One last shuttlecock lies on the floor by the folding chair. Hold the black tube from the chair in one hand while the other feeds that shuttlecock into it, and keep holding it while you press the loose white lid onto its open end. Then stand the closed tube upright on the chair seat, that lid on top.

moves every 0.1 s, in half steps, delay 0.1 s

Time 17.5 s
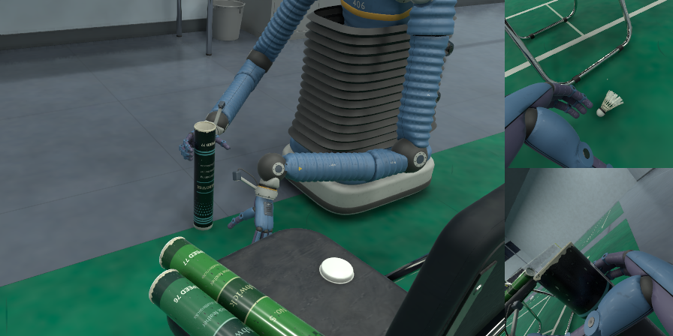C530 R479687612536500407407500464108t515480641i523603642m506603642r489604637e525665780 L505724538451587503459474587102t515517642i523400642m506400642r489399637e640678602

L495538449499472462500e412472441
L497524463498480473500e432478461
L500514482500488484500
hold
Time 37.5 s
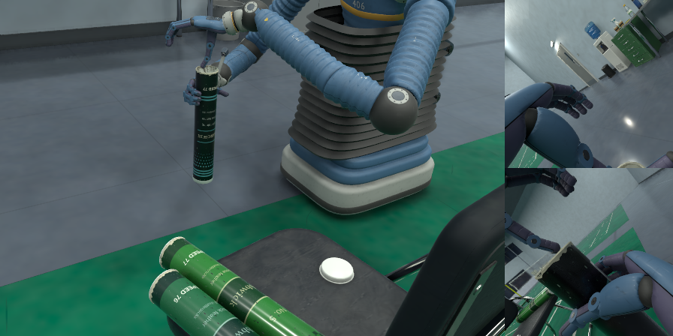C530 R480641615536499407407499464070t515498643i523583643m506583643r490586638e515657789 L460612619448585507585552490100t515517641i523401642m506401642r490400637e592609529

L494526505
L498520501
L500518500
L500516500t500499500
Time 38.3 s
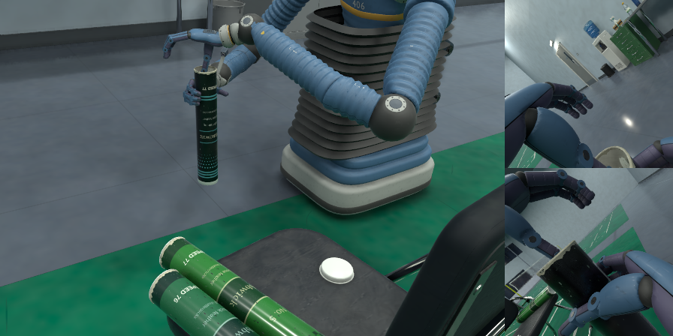C530 R479641615536499407407500464070t516499644i523584643m506583643r489586639e515657789 L459621620448585507585552490100t515516641i523401642m506401642r490400637e594615531

L500504500
L500502500
Lt501500501
hold
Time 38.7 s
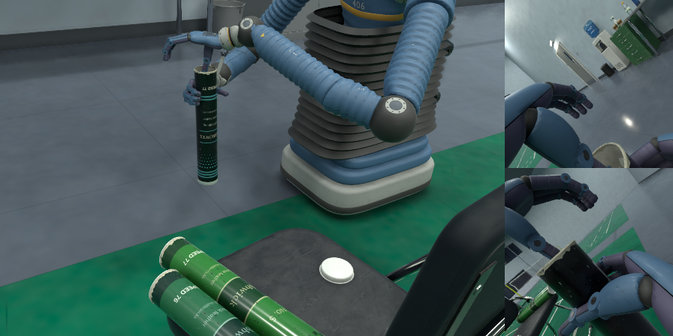C530 R479641615536499407407499464070t516499644i523584643m506583643r489586639e515657789 L459622620448585507585552490100t515516641i523401642m506401642r490400637e594616532

Rt499519503r500495499
Lt500498500
L503498500
L503500500t500497500
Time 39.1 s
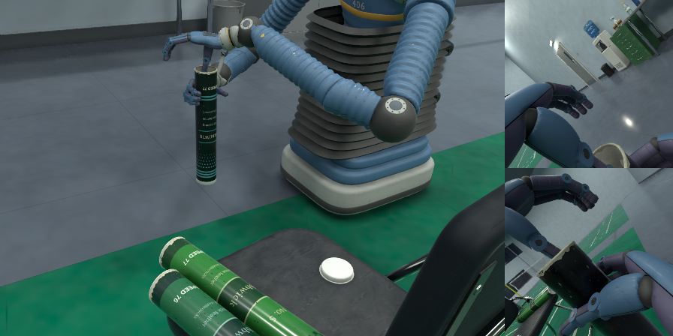C530 R479641615536499407407499464069t515500644i523583643m506583643r489586639e515657789 L459622620448585507585552490101t515518641i523401642m506401642r490400637e594616532

L503496500
L504488499
L509468498e499482490
L513450497e497470484
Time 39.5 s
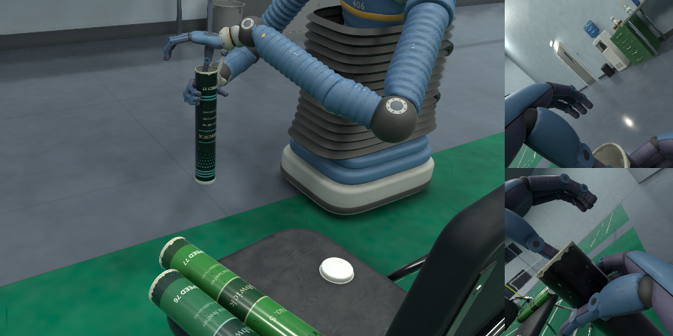C530 R479641615536499407407499464069t515500645i523583643m506583643r489586638e515657789 L459621620448585507585552490099t515515641i523401642m506401642r490400637e595616531

L513432494t500501500e494462481
L515428484
L524434461499498496500
L538450436498496491500
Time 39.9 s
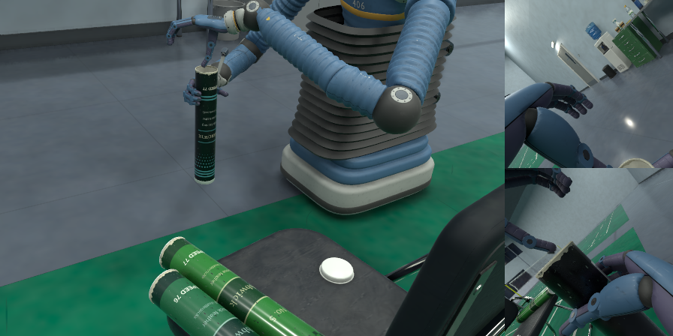C530 R479641615536499407407499464069t515500645i523583643m506583643r489586638e515657789 L463608617448585507585552490100t515516641i523401642m506401642r490400637e594608527

L548470414494494490500e562446452
L556488399491492489500e580446449
L559498394487492490500e590452454
L559506394482492492500e592460463
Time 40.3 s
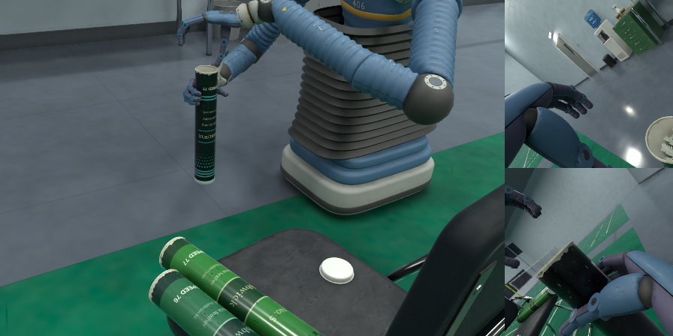C530 R480641615536499407407499464069t515500645i523583643m506583643r489586638e515657789 L474603598454589500589546492100t515516641i523401642m506401642r490400637e606597518

Rt500519502m500493499 L558508392481492493500e593464470
L558508392481492493500e593462473
L558510395479492491500e590462479
L558510395478492493500e588462483
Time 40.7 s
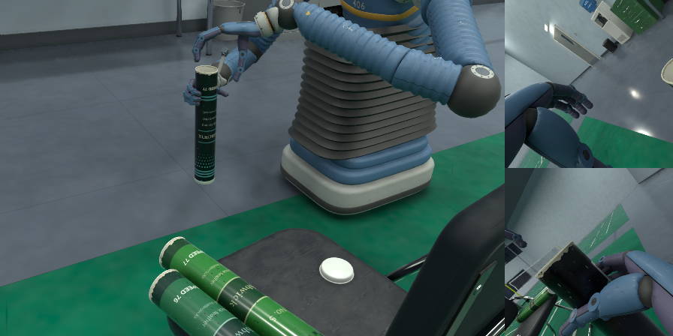C530 R480641615536499407407499464069t515499644i523583643m506583643r489586638e515657789 L487606574459590485591540491100t515516641i523401642m506401642r490400637e627588511

L556508394479492494500e587464488
R501498502 L556510394481492493500e586468492
L556508394481492493500e581466496
L558512395481492493500e579470500
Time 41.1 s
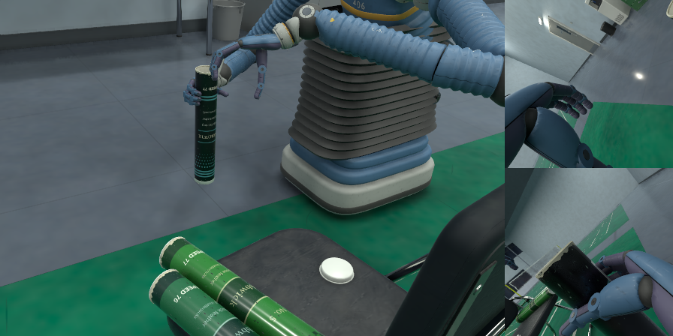C530 R480641615536499407407499464069t515499644i523583643m506583643r489586638e515657789 L499609550465589469594534491100t515516641i523401642m506401642r490400637e647579508

L556516397481492493500e572474504
L556518397482492492500e566474506
L556524397482490492500e566476506
L555524395484490493500
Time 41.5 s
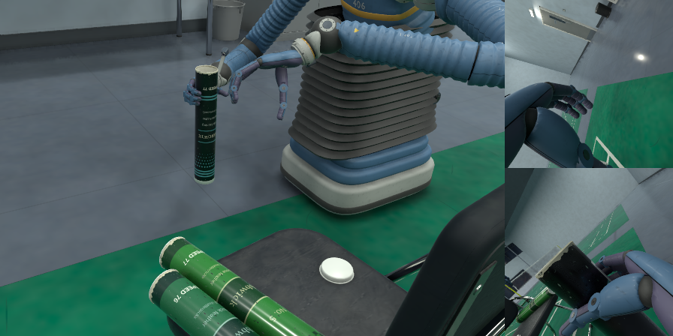C530 R480641615536500407407499464069t515499644i523583643m506583643r489586638e515657789 L512613526473585456596527493100t515516641i523401642m506401642r490400637e664572509

L555524395484492493500
L556524397484492490500
L556526397484492490500
L556526397484492493500
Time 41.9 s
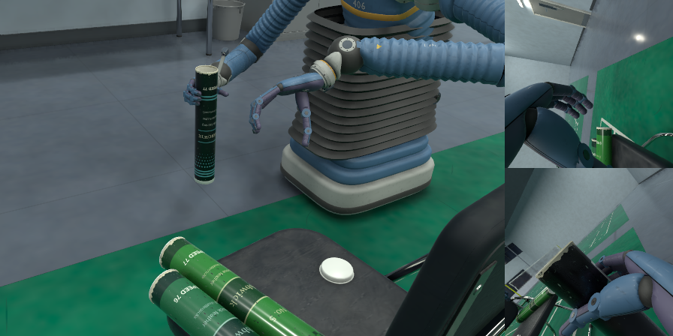C530 R480641615536500407407499464069t515499644i523583643m506583643r489586638e515657789 L525619503481581444598520496100t515516641i523401642m506401642r490400637e677568511

L556526397484490493500
L556524397484490493500
L555526395484492493500
L556526397482492492500
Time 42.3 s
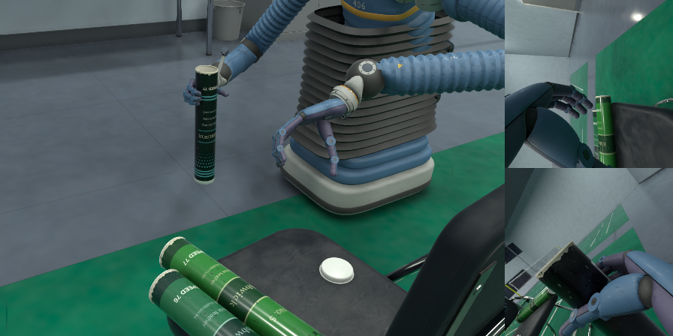C530 R480641615536500407407499464069t515499644i523583643m506583643r489586638e515657789 L538625479489575434599515500100t515516641i523401642m506401642r490400637e686564514

L553524402484492493500
L548522409485492495500
L538516431488494495500e503494500
L525508455492496497500
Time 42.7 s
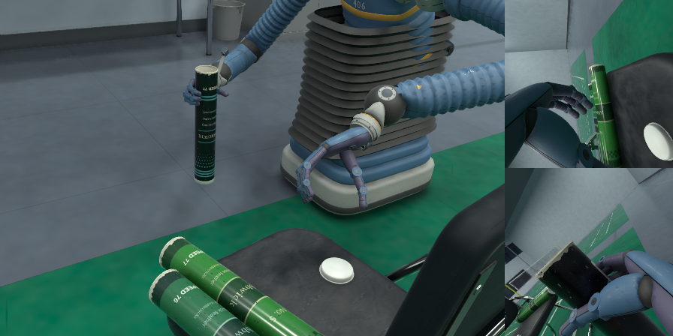C530 R480641615536500407407499464069t515499644i523583643m506583643r489586638e515657789 L549631458497567426599510504100t515516641i523401642m506401642r490400637e691562516

L513498478496498498500
hold
hold
hold
hold
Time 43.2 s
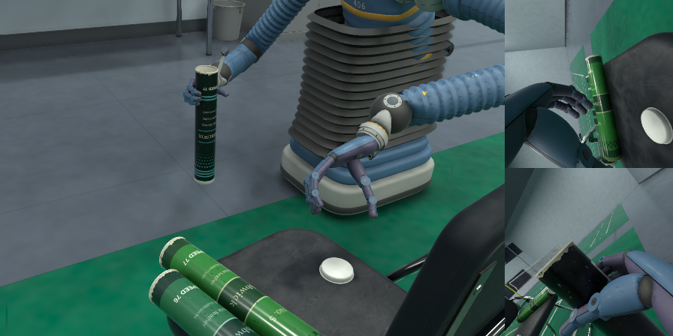C530 R480641615536499407407499464069t515499644i523583643m506583643r489586638e515657789 L552632454498565424599509505100t515516641i523401642m506401642r490400637e691561516

hold
L498494504
hold
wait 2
L500504497492500499500t500497500i500504500m500503500r500504500
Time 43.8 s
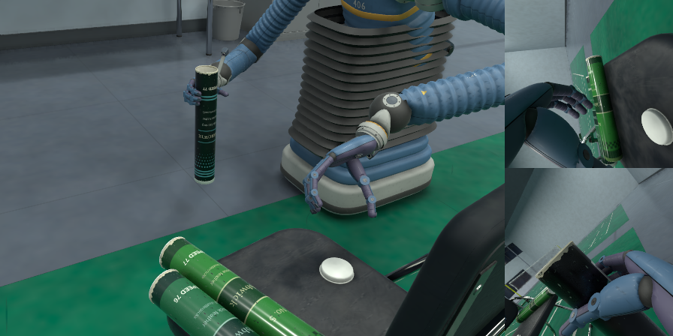C530 R480641615536499407407499464069t515499644i523583643m506583643r489586638e515657789 L551632454498565424599509505100t515516641i523401642m506401642r490400637e691561516

L501518492482500500500t500496501i500503501m500501500
L503540485467500499500t500487503i499508501m500504500
L505554478456502498500t500499500i500501500m500502500
L505564475449502499500t500495501i500504500m500502500r500501500
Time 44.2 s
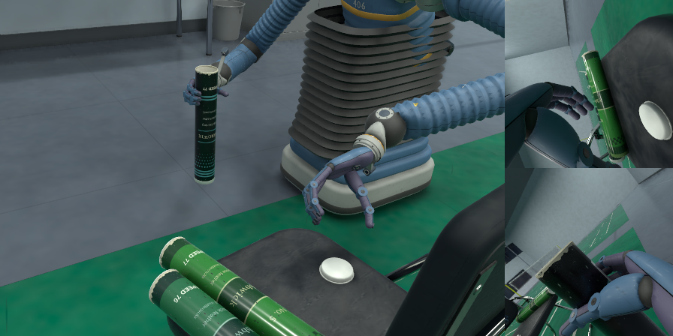C530 R480641615536500407407499464069t515499644i523583643m506583643r489586638e515657789 L552638451499552414600509504087t515508643i523407643m506404642r490404637e689564515

L502564475446502499500t500505498i500498499
L503560479455502499500
L503552485466502500500
L501540492480502498500t500500499
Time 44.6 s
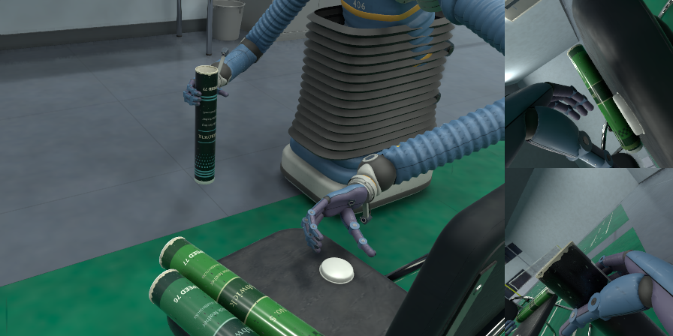C530 R480641615536500407407499464069t515499644i523583643m506583643r489586638e515657789 L552650445498520402600508499092t515513642i523406642m506405642r490404637e683576514

L500534497492500499500t500497501
L503528500497500500500t500501498
L500526503t500502498
L500518500
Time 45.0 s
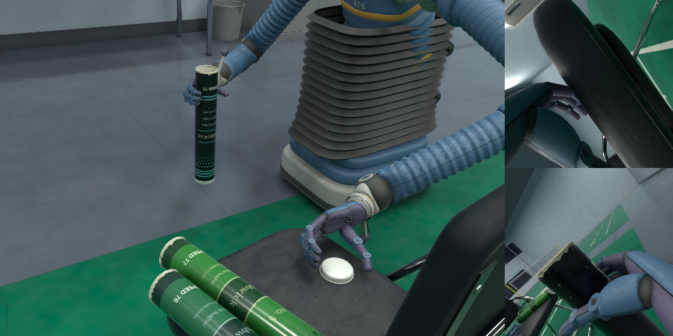C530 R480641615536500407407499464069t515499644i523583643m506583643r489586638e515657789 L552658444497514401600508498091t515511642i523406642m506405642r490404637e679582515

L500510500
L501502502
hold
hold
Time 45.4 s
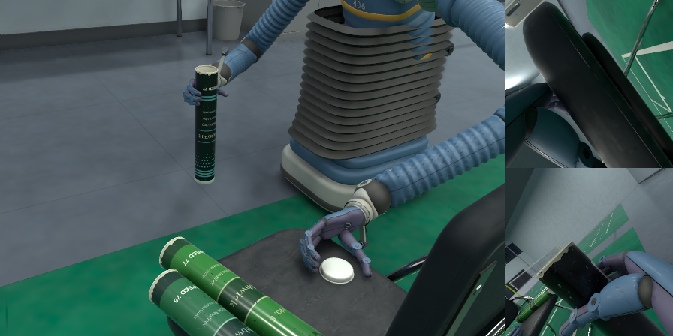C530 R480641615536499407407499464069t515499644i523583643m506583643r489586638e515657789 L552661444497514401600508498092t515512641i523406642m506405642r490404637e678584515

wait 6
L500496500
hold
L501496502
hold
hold
Lt500497503i500508501
Li502512501
